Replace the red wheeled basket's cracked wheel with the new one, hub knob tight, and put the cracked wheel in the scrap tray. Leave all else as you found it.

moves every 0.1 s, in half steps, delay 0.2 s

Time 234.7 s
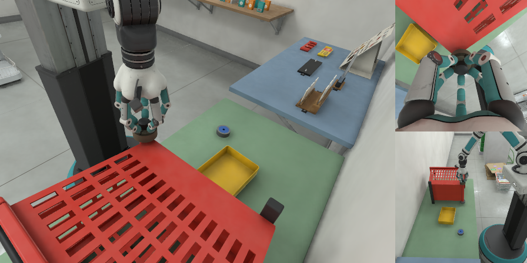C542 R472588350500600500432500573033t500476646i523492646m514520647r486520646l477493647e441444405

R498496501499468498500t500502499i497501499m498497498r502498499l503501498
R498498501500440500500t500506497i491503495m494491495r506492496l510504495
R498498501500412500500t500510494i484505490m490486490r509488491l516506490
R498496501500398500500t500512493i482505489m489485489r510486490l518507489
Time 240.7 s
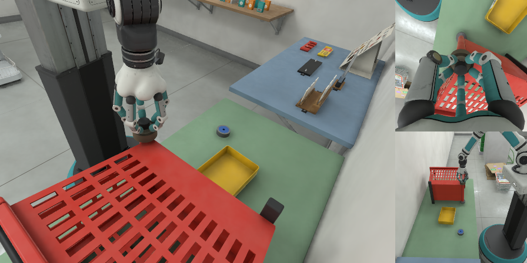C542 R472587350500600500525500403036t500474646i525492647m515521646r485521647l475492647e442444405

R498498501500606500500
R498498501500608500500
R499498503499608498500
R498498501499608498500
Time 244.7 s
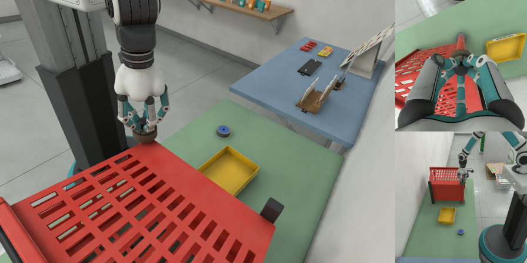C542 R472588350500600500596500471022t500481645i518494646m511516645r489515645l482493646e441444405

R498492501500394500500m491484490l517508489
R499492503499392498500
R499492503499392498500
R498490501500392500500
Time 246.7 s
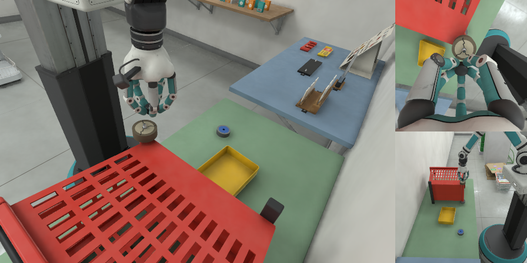C542 R477580357500600500471500596022t500481645i518494646m511516646r489516645l482494646e441439411

R538562569i486505492l512504493
R525582553t500508496i485506491m493488493r507489493l513505493
R517592542t500509495i483506490m492487492r508487492l515505492
R511598534t500511494i481507488m491485490r510486490l517506490
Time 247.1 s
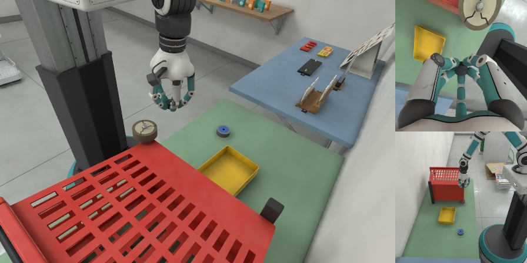C542 R487590373499600500471500596022t500481645i518494646m511516646r489516645l482494646e449440415

R507600527m490484490r510485490
R502602523l517507490
R501602519m490485490l517507489
R499602516
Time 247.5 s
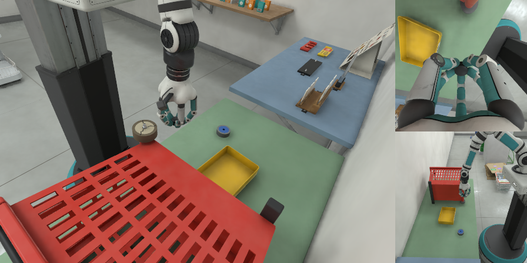C542 R489612380499600500471500596022t500481645i518494646m511515645r489515645l482493646e460453409

R499602516
R499602516
R499602516
R499598513
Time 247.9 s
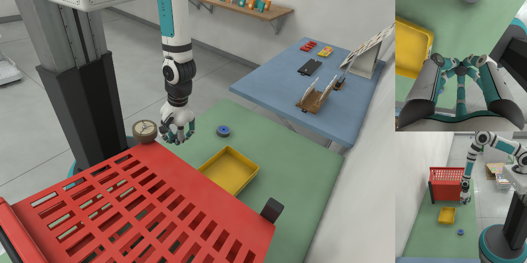C542 R490635383499600500471500596022t500481645i518494646m511515645r489515645l482494645e469471403

R498590511
R497572507
R498552504
R500532500
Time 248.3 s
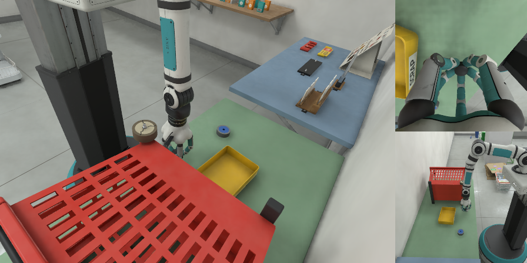C542 R490655386499600500471500596022t500481645i518494646m511515645r489515645l482494645e474491400

R498520501t500507496i487505492m494489494r507491494l511505494
R498508501
R498502501i487505493
Rt500509496i485506492m493488493r508489493l513506493
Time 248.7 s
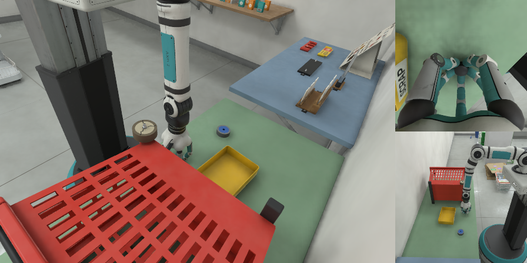C542 R490662386500600500471500596022t500481645i518494645m511516645r489516645l482494645e475499400

Rt500510495i483507490m492486491r509487492l515507491
R498498501t500512494i481507489m490484490r510485491l517507490
Rr510485490
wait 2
R499500498500504500500t500510495i484506491m492486491r509487492l515506492
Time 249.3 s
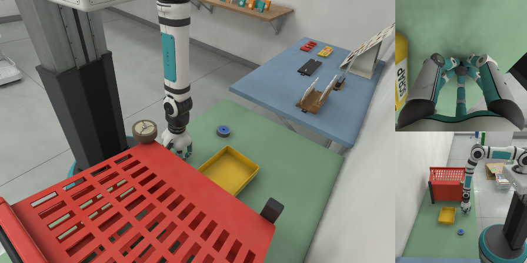C542 R490662386500600500471500596021t500481645i518494645m511515645r489515645l482494645e475499400

R499502498500506500500t500504498i493503497m496494497r504495497l506503497
Rt500499500i501500500m500500501r500500501l500499500
Rm500501500r499500500l499500500
Rt500499500i501500500m501501500r499501500
Rl499500500
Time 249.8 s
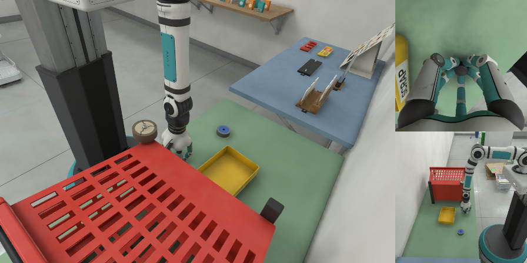C542 R490662386500600500473500596023t500480645i519494646m511516646r489516646l481493646e475499400

R498500501t500498500i502499500m502502500r498502500l498500500
R498494501t500493500i507498500m505506500r496506500l493498500
R498476501500498500500t500488500i513496500m508511500r492511500l487497500
R497454499499494498500t500487501i514496501m508511501r492511501l486496501
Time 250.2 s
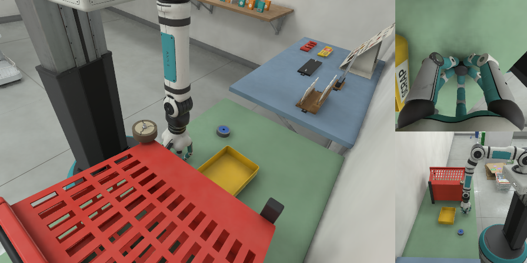C542 R490662386500600500473500596027t500478645i521493646m513518646r487518646l480493646e475499400

R496428498t500487501i513496501m508511501r492511501l487496501
R498408494t500488501i511496501m507509501r493509501l489496501
R499396491t500488500i511496500m507509500r493509500l489496500
R499392491t500489500i511496500m507510500r493510500l489496500
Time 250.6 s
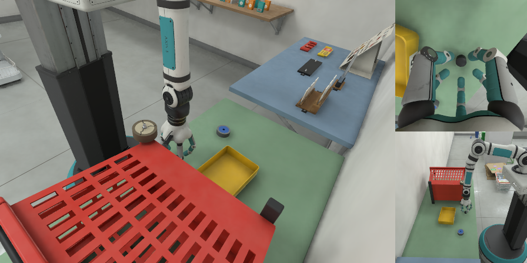C542 R490650386500600499471501596057t500463646i535489646m521530646r479530646l465489646e474490400

R498390490t500489500i511496500m507510500r493510500l488496500
R498390490t500489500i511496500m507510500r493510500l488496500
R496390488t500488500i512496500m507510500r493510500l488496500
R498390487t500488500i512496500m507510500r493510500l488497500
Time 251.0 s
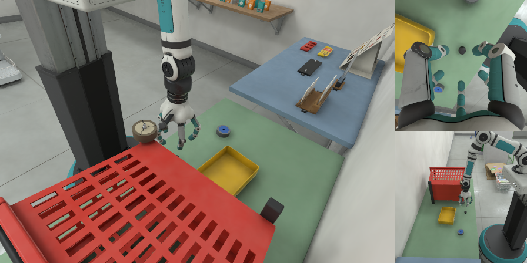C542 R490627383501600499471501596084t500449647i548484647m529540647r471540647l452484647e469469404

R498392487t500490500i510497500m506509500r494509500l490497500
R496392483
R490392478
R485394471m501501500
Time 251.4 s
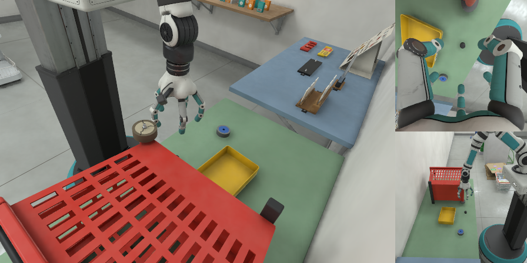C542 R489604381501600499471501596111t500435647i560480647m537551647r463551647l439480647e460451411

R480402460
R473412448
R461438430
R450468418501500502500
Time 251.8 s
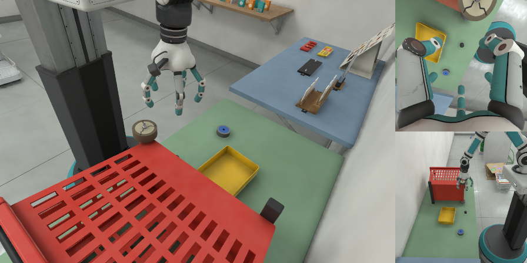C542 R486582374501600499471501596115t500434647i562480647m538553647r462553647l438480647e448437418

R447504417
R451526427
R462532446
R473526465
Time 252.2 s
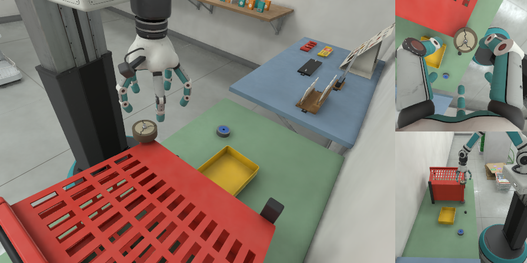C542 R476578357500600500471500596115t500434647i562480647m538553647r462553647l437480647e441437414

R485514486
R495502496
hold
hold
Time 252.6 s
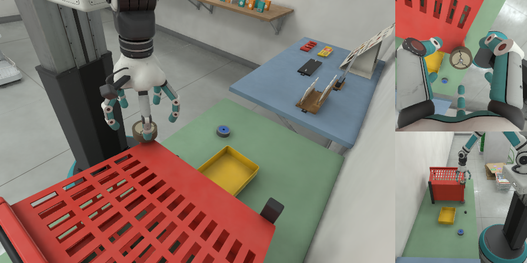C542 R472583350500600500471500596115t500434647i562480647m538553647r462553647l437480647e440441407

hold
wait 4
R498514501t500502500i499500500m499499500r501499500l501500500
R498530501t500506500i496502500m497496500r503496500l505501500
R498542501t500509500i492503500m495493500r505493500l508503500
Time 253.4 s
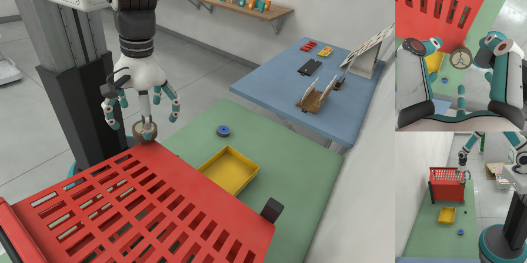C542 R472582350500600500471500596115t500434647i562480647m538553647r462553647l437480647e440441407

R498542501t500511500i490503500m494491500r506491500l510503500
R498534504i489503500m494491500r507490500l511504500
R498522501t500506500i489504500m493491500r507490500l511504500
R498510501t500507500i489504500m493490500r507490500l511504500
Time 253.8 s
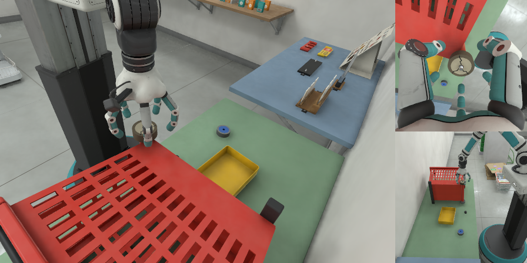C542 R472591350500600500471500596100t500442647i556482647m534547647r466548647l444482647e442446403

Rt500509500i489504500m493490500r507490500l511504500
Rt500511500i488504500m493490500r507490500l512504500
Rt500511500i493502500m496495500r503496500l510503500
Rt500510500i495502500m497496500r503496500l505501500
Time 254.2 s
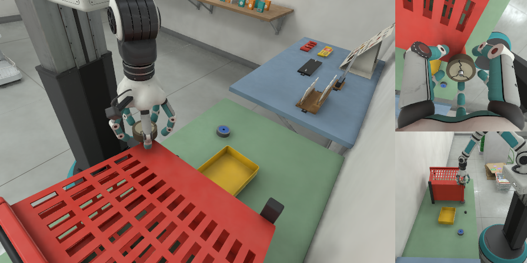C542 R472594350500600500471500596076t500451647i543486647m527537647r474536647l457486647e443448402

Rt500505500i496501500m497497500r502497500l503501500
Rt500501499i497501499m498498499r501498499l503501499
Rt500505498i490503497m494492497r505492497l510503497
Rt500511496i483505493m490485493r511486493l518506493
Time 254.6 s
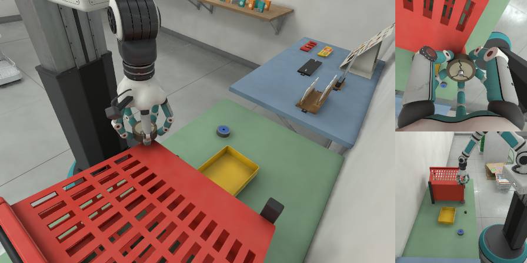C542 R472594350500600500471500596058t500463647i535489647m522530647r478530647l465489647e443448402

R498494501t500515495i478507490m487481491r514482491l523507490
R498478501m487483491
R499458503l522507490
R505440507r512483491
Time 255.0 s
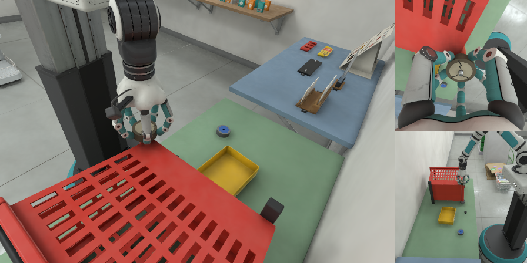C542 R472594350500600500471500596054t500465646i533489646m521528646r479528646l467489646e443448402

R516434516
R546448534t500513495i480507491r512484492l521507491
R574470554
R588500560
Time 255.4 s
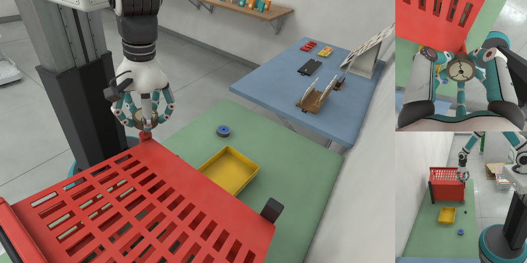C542 R473583351500600500471500596053t500465646i533489646m521528646r479528646l467489646e441441408

R588528553
R582554538
R576572525
R569584518
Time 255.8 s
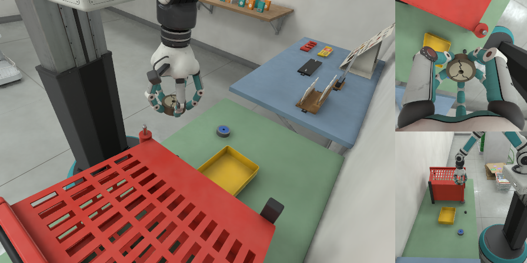C542 R491582363499600500471500596053t500465646i533489646m521528646r479528646l467489646e449441413

R565590513
R563592510
R560592509
R558594506
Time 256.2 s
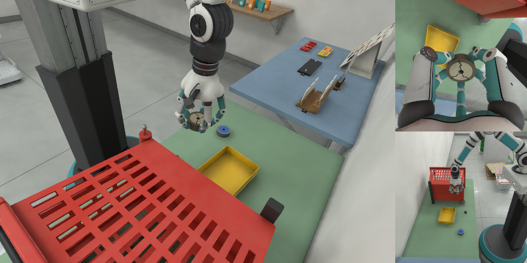C542 R507600367499600500471500596053t500465646i533489646m521528646r479528646l467489646e463455409

R557596504
R556596503
R554594501
R552592501
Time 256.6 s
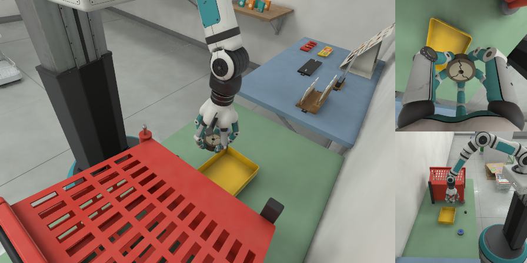C542 R520620368499600500471500596053t500465646i533489646m521528646r479528646l467489646e474475407

R549586500
R537566501m487485491
R526544502
R512520499
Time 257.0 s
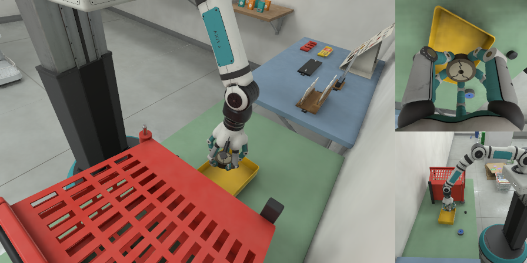C542 R532640368499600500471499596053t500465646i533489646m521528646r479528646l467489646e481498407

hold
hold
R497498499
R500500500
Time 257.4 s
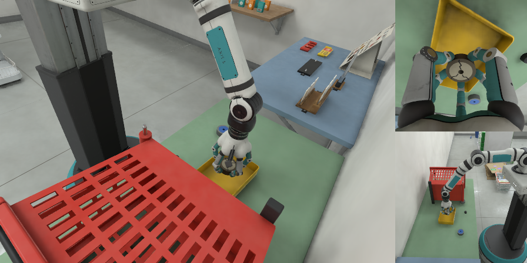C542 R535647369500600500471500596053t500465646i533489646m520528646r479528646l467489646e482506408

R503512501
R506526501t500513494i479508491m486484492r513484492l522508490
R506540501
R503546501
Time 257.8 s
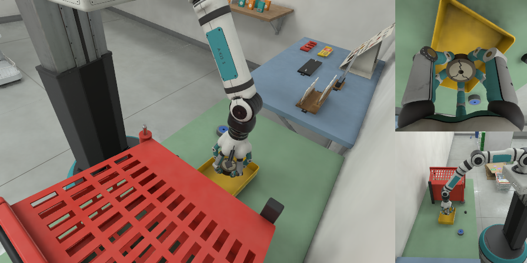C542 R536648369500600500471500596053t500465646i533489646m520528646r479528646l467489646e482507408

R498540501
R497528499
R497518499
R497512499
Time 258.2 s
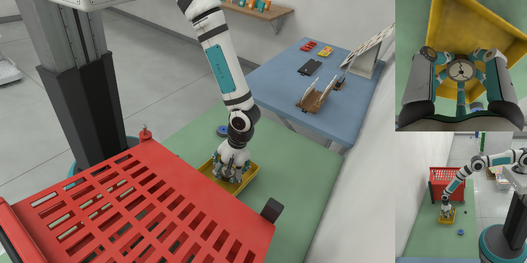C542 R537657369499600500471500596054t500465645i533490646m520528646r479528646l467489646e482518408

R498506501i480507491r514484491
hold
hold
R500502500500504500500t500506498i489503496m493491496r507491496l511504496
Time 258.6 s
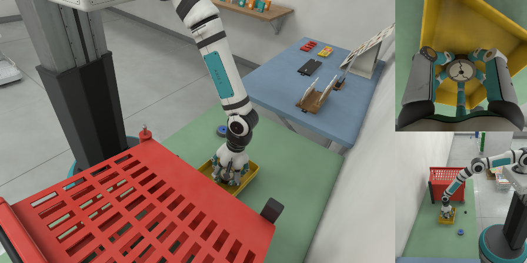C542 R537660369500600500471500596054t500466645i533490646m520529646r479528646l467490646e481522409

R498500501500506500500t500499500i499500500m499500500r500499500l501500500
Ri501500500m500501500r499500500l500499500
R497502499r499500500l499499500
Rt500499500m500501500r499500500
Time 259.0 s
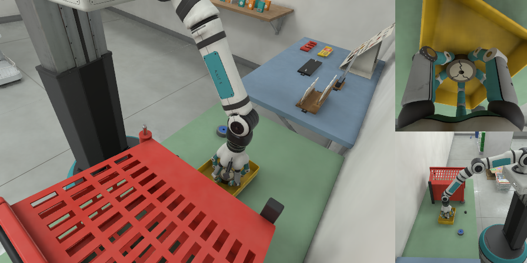C542 R537660369500600500473500596055t500465645i534489646m521529646r479529646l467490646e481522409

Ri501500500r500501500l499500500
R498496501t500495500i505499500m503504500r497504500l495498500
R498490501t500491501i511496500m506508500r494509500l489496500
R498474501500498500500t500487501i512496500m508511500r492511500l487496500
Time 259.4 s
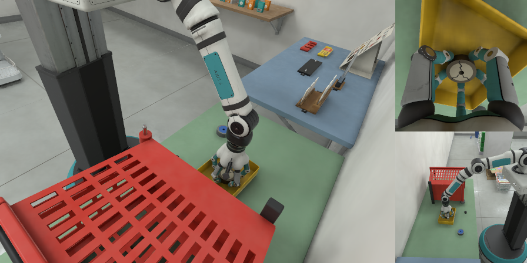C542 R537660368500600500473500596059t500463645i535489646m522531646r478530646l465489646e481522409

R497454502500494500500t500486501i512495500m508510500r493511500l487496500
R497434514t500487500i511496500m507509500r493509500l489496500
R499422530t500488500i511496500m507509500r493509500l489496500
R502430559t500488500i511496500m507510500r493509500l489496500
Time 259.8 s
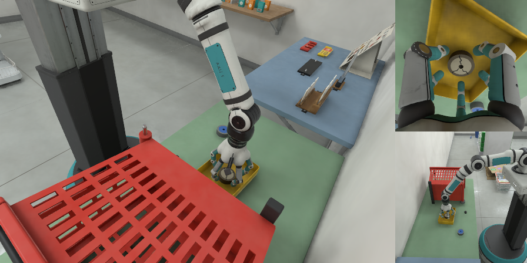C542 R537654369500600500471500596086t500448647i548485646m530541646r470541646l452484646e482516408

R502448587t500491500i510497500m506509500r494508500l490497500
R502464601
R503472605m502503500r498503500
R503484605
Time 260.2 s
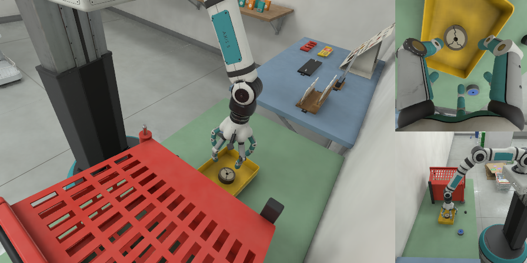C542 R537641383500600500471500596112t500435646i560480647m538552647r463551647l439480647e485497413

R503496605
R503512605
R501524604502500499500
R500532595
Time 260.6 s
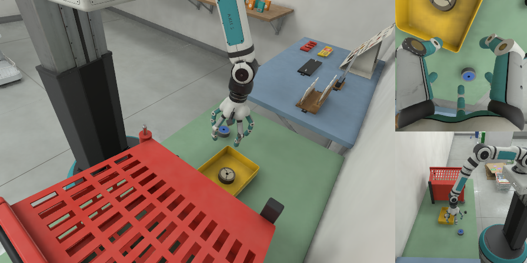C542 R538639406500600499471500596115t500434646i562480646m539553647r461553647l437480647e490488425

R501536582
R499532562
R500522542
R499510520
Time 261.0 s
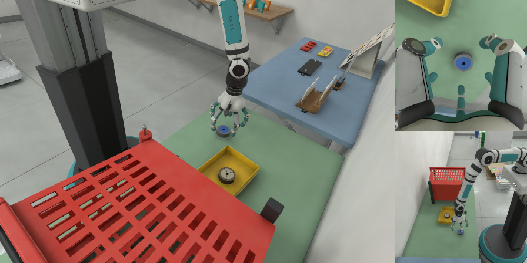C542 R539646425500600500471500596115t500434646i562480646m539553647r461553647l437480647e495491436

R497502507
hold
hold
R499498498
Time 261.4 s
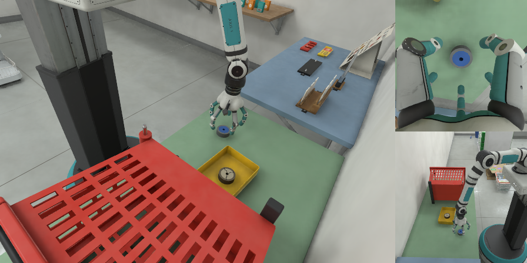C542 R539649429500600500471500596115t500434646i562480646m539553647r461553647l437480647e496494440

hold
R497506499t500505500i496501500m498497500r502497500l503501500
R497522499t500509500i493502500m496494500r504494500l507502500
R497538499t500512500i490503500m494492500r506492500l510503500
R497548499t500509500i489503500m493491500r507491500l511504500
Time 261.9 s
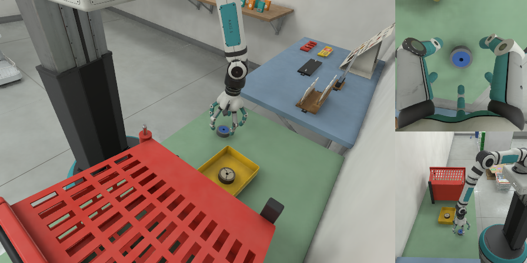C542 R539650429500600500471500596112t500436646i561480646m538552647r462552647l438480647e496494439

R497544499t500507500i489504500m493491500r507490500l511504500
R497532499t500507500i489504500m493490500r507490500l511504500
R497518499t500509500i489504500m493490500r507490500l511504500
R497506499t500511500i489504500m493490500r507491500l511503500
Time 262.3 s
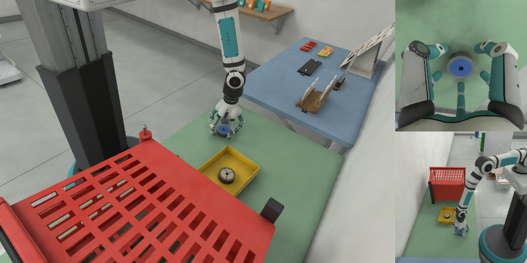C542 R539659429500600500471500596087t500448646i549484647m530542647r470541647l451484647e497503439

Rt500511500i489503500m493490500r507491500l511503500
Rt500510500i495501500m497496500r503496500l505501500
Rt500505500i495501500m497496500r503496500l505502500
Rt500501499i497501499m498497499r502498499l503501499
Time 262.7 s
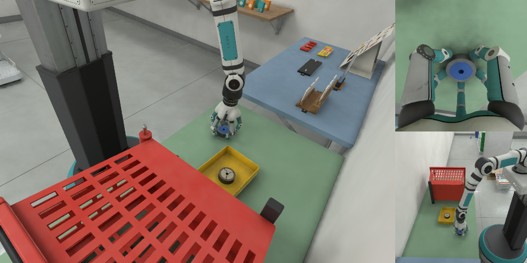C542 R539661429500600500471500596061t500460646i536488647m522531647r478531647l463488647e497506439

Rt500506497i489504496m493490496r507490496l511504496
Rt500513495i481506492m488484492r512484492l518506492
R496486498t500516494i478507490m486481490r513481490l522507490
R495466496i479507491m487482491r513483491l521507491
R488440486
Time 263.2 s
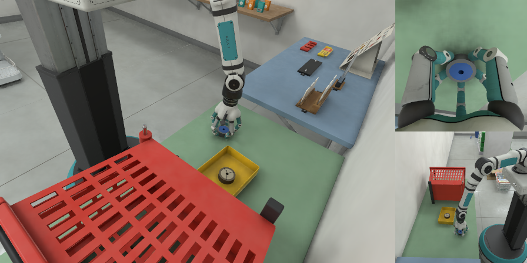C542 R539661429500600500471500596054t500464646i533489646m520528646r480528646l466489646e497506439

R475422471
R462412456l521506491
R452412445
R449414441
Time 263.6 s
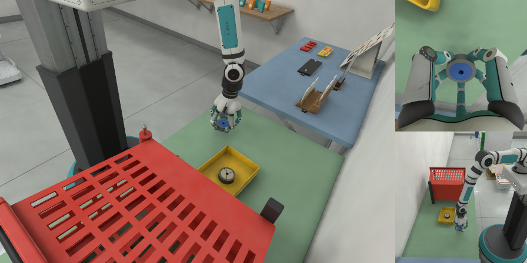C542 R536648425500600500471500596053t500465646i533489646m520528646r480528646l467489646e495494437

R448416439
R448416439
R446416440
R445418438
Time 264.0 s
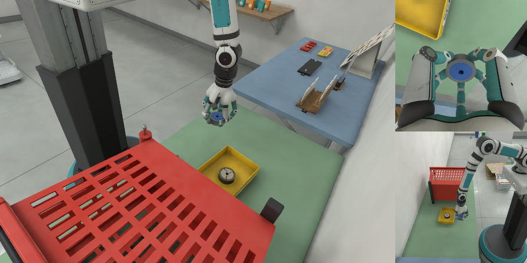C542 R525630413501600500471500596053t500465646i533489646m520528646r480528646l467489646e488476429

R445418438
R447420437
R445420436
R444422434
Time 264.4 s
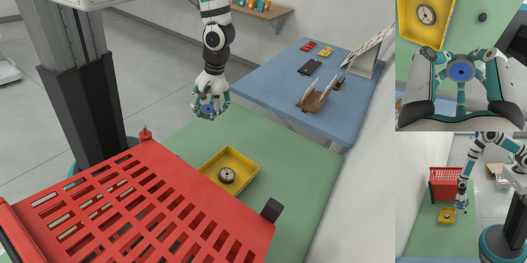C542 R514612400501600500471500596053t500465646i533489646m520528646r480528646l467489646e476460423

R442424433
R442428433
R440430432
R438436429i479506491r512482491l521505491
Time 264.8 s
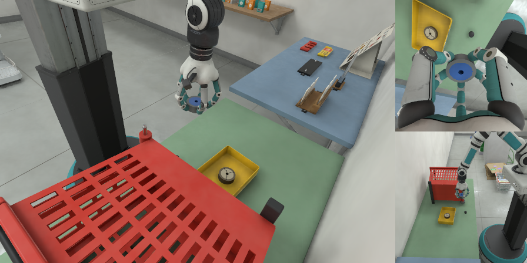C542 R502596386501600500471500596053t500465646i533489646m520528646r480528646l467489646e463447419

R436440425
R434448422
R430460420
R430476420
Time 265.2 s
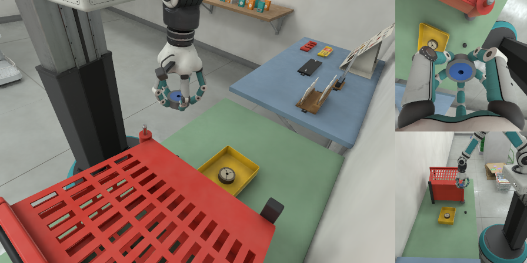C542 R489583370501600500471500596053t500464646i533489646m520528646r479527646l467489646e450439417

R431494421
R445510438
R468526464
R485526486
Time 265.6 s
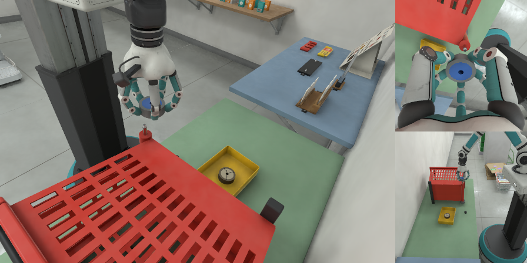C542 R474580353501600501471499596053t500464646i533489646m520527646r479527646l467489646e441439411

R496512498
hold
R499498503
hold
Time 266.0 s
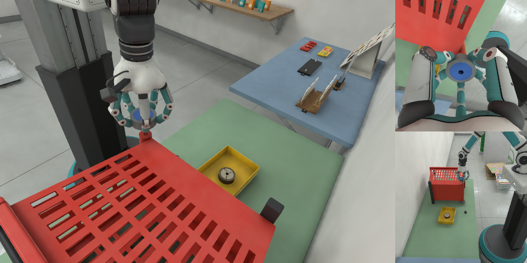C542 R472584350500600500471500596053t500464646i533489646m520527646r479527646l467489646e440442406

hold
R498498504
R498502504i479505491m489482491r512483491
R498506504
R498508501
